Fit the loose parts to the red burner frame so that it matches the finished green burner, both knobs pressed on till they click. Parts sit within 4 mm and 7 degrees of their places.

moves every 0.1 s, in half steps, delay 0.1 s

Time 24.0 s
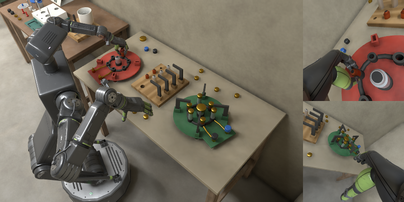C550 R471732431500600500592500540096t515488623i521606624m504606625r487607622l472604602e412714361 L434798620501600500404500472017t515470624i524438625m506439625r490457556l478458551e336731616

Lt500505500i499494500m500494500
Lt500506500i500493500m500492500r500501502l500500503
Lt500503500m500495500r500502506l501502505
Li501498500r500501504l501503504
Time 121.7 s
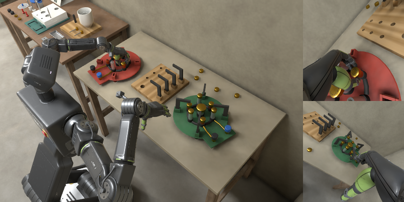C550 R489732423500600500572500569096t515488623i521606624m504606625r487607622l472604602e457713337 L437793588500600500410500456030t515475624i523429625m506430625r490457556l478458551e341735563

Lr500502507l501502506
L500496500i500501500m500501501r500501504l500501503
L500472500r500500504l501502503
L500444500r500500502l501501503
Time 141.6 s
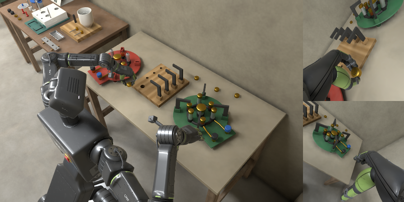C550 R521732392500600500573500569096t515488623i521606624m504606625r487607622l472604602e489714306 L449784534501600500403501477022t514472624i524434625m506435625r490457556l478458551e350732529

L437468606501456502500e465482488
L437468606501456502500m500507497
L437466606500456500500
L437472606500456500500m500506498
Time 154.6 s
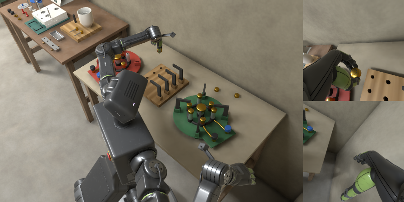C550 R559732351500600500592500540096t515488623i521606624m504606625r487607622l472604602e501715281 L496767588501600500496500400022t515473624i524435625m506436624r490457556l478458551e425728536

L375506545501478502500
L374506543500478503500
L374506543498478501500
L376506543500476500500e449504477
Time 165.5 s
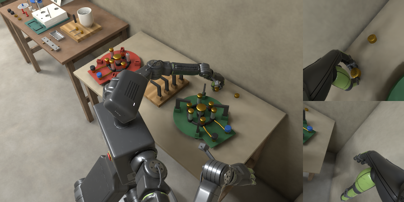C550 R560732351500600500592500540096t515488623i521606624m504606625r487607622l472604602e501715281 L587810537500600500410500456022t515473624i524435625m506435625r490460563l479461557e490746519

L468424513500488500500t501485496i499509497m500506498r500500497l500500498
L444416525499480498500t501483496r500499497l500500498
L421416537497470500500t502481494i498510497m499508497l500499498
L408420543498464501500t502478494i498511497m499509497r500499498
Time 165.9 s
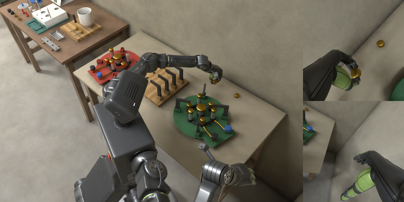C550 R560732351500600500592500540096t515488623i521606624m504606625r487607622l472604602e501715281 L581794540501600500414501449022t515473624i524436625m507436625r490460559l479461554e483738526

L404426544498464501500t503478493i498512497r500499498l500499499
L399430544498464501500l500499499e423462530
L396432547498462501500i498513496r500499499
L394438548497460500500
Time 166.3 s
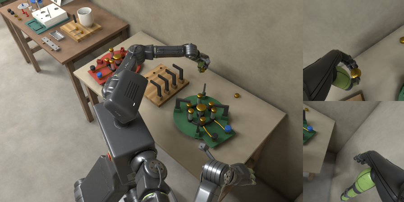C550 R560732351500600500592500540096t515488623i521606624m504606625r487607622l472604602e501715281 L561777550501600500431501428021t515472624i524436626m506436625r490459557l479460552e465730534

L393446549497458500500r499499499l500499499
L389458551498456501500
L385474552498456501500
L383488553498456501500
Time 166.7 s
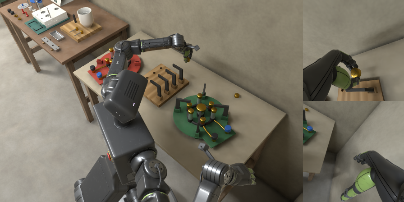C550 R560732351500600500592500540096t515488623i521606624m504606625r487607622l472604602e501715281 L538765561502600500456500410021t515472624i524436626m506436625r490458556l478458551e449726537

L380498556498454501500
L380506556498454501500
L382510554498454501500
L382510554500454500500
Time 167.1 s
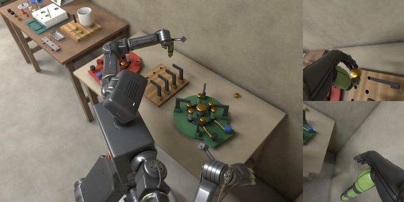C550 R559732351500600500592500540096t515488623i521606624m504606625r487607622l472604602e501715281 L513764573502600499489500401021t515472624i524436626m506436625r490458556l478458551e433727537

L382512554500456500500
L383514553498456501500
L383512553498454501500
L383512553500454500500
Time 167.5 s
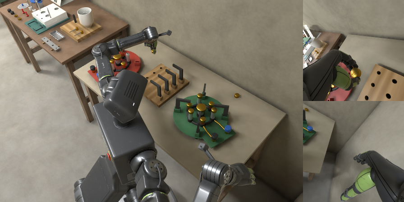C550 R559732351500600500592500540096t515488623i521606624m504606625r487607622l472604602e501715281 L487766585503600500522499403021t515472624i524436626m506436625r490458556l478458551e420728534

L383514553500454500500
L383518553501456502500
L387526551501458502500
L401538543500462500500
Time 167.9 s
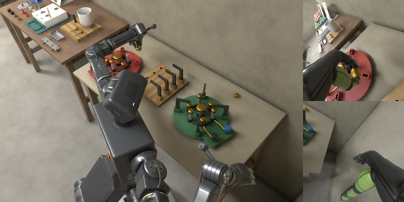C550 R559732351500600500592500540096t515488623i521606624m504606625r487607622l472604602e501715281 L463769597503600500553499416021t515472624i524436626m506436625r490458556l478458551e412728531

L421544537500468500500
L452546522501480502500
L480542509
L496526501
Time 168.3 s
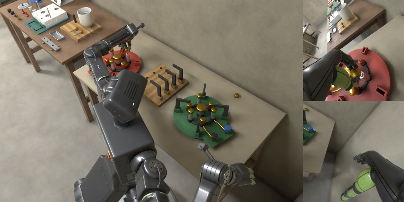C550 R559732351500600500592500540096t515488623i521606624m504606625r487607622l472604602e501715281 L445777605503600501571499430021t515472624i524436626m506436625r490458556l478458551e410728530

hold
hold
hold
L502500499500498500500
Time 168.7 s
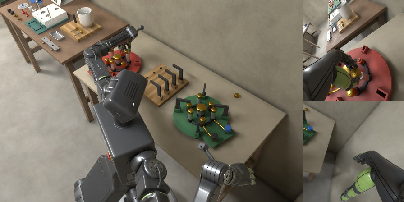C550 R559732351500600500592500540096t515488623i521606624m504606625r487607622l472604602e501715281 L445781606502600501572499430021t515472624i524436626m506436625r490458556l478458551e409728530

hold
L503502500
L504506499498500501500
L504508499497500502500
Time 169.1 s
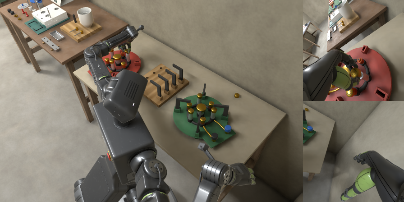C550 R559732351500600500592500540096t515488623i521606624m504606625r487607622l472604602e501715281 L445781606502600501572499431021t515472624i524436626m506436625r490458556l478458551e410728531

L504508499
L502510499498500501500
L500512500
L500512500
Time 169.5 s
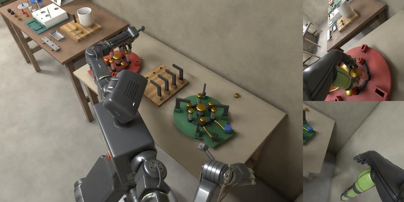C550 R559732351500600500592500540096t515488623i521606624m504606625r487607622l472604602e501715281 L445782605501600499572499431021t515472624i524436626m506436625r490458556l478458551e411728531

L502512499
L500514497
L502514499
L500510500
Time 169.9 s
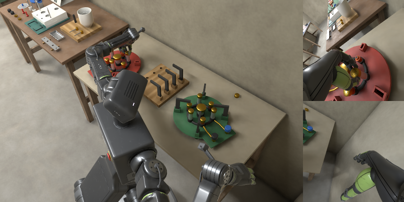C550 R559732351500600500592500540096t515488623i521606624m504606625r487607622l472604602e501715281 L445785605501600499572499431021t515472624i524436626m506436625r490458556l478458551e411729531

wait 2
L500504500t501484495i498510497m500507498r500499500
L500502500t500494499i499503499m500502499
Lt500501500i500499500m500499500r500501500
Lt500503500i500497500m500497500r500501500
Lt500504500i500495500m500495500
